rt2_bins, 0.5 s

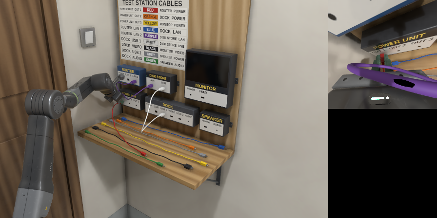R 748 285 909, 70 25 -67, 1 -94 -33, 11. Base. Camera -201 -777 1426, 72 58 -37, 63 -78 0

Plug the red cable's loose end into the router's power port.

0 127 128 129 128 128 128 195 128 128 128
